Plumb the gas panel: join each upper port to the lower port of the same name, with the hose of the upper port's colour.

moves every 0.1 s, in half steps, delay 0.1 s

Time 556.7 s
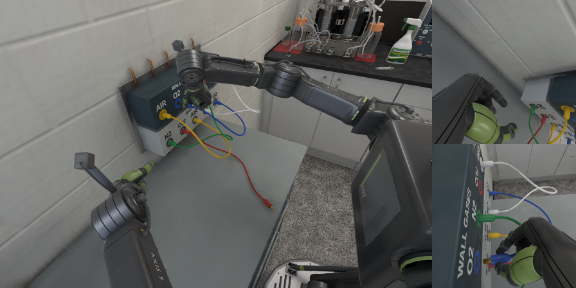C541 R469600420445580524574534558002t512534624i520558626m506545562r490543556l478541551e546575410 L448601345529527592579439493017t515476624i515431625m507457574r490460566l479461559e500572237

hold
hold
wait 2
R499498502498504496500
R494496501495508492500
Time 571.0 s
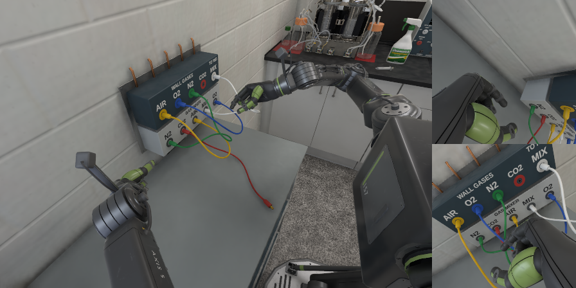C541 R511598406428548450453519586017t515524624i515569625m506543574r490541566l479539560e618593445 L449601346529527592579439493017t515476624i515431625m507457574r490460566l479461559e499571237

R525530483507462500500
R526532481507462500500
R528530482507462500500
R527528484507462500500
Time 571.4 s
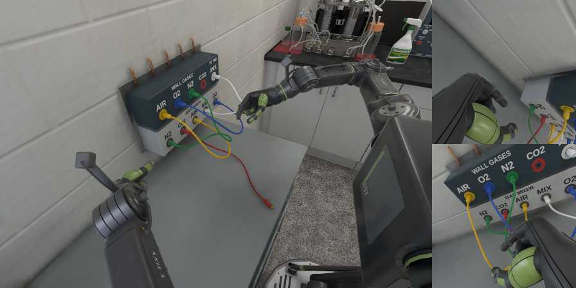C541 R518606401447552433428515568017t515524624i515569625m506543574r490541566l479539560e633587442 L449601346529527592579439493017t515476624i515431625m507457574r490460566l479461559e499571237

R524528485508462503500
R524530482509462501500
R523532479509462501500
R521536478508462503500
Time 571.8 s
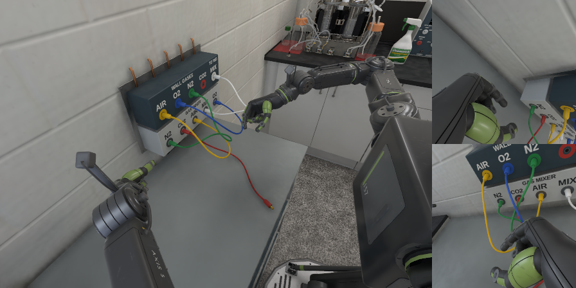C541 R523612398465555424414512549017t515524624i515569625m506543574r490541566l479539560e636586441 L449601346529527592579439493017t515476624i515431625m507457574r490460566l479461559e499571237

R516538475507462504500
R513542473507462504500
R510546470507460504500
R508548469507460504500
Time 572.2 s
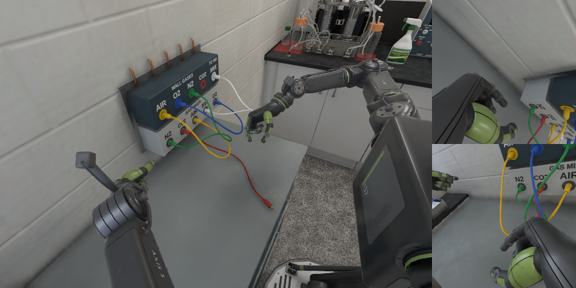C541 R527622392488558419402507520017t515524624i515569625m506543574r490541566l479539560e631590442 L449601346529527592579439493017t515476624i515431625m507457574r490460566l479461559e499571237

R506548468508462505500
R507546467508462505500
R507546467508462505500
R507548467508462505500
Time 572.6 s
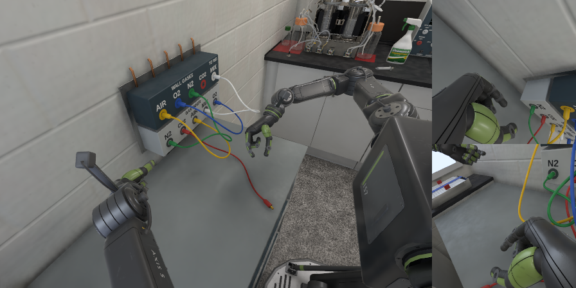C541 R529632387506562421400504495017t515524624i515569625m506543574r490541566l479539560e625596444 L449601346529527592579439493017t515476624i515431625m507457574r490460566l479461559e499571237

R507550467507464504500
R507552467506464506500e452536497
R507554464507464507500
R506558461508464505500
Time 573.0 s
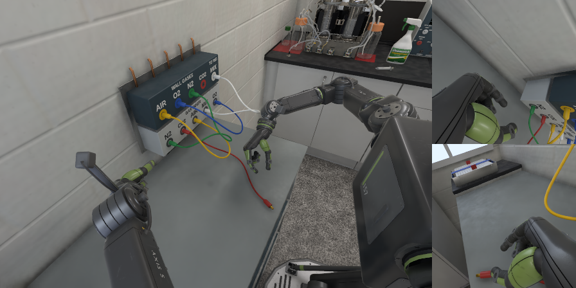C541 R531644380524566429405500468017t515524624i515569625m506543574r490541566l479539560e615605443 L449601346529527592579439493017t515476624i515431625m507457574r490460566l479461559e499571237

R506558461508468503500
R505552463506472502500
R506538473505480503500
R504522483503490502500
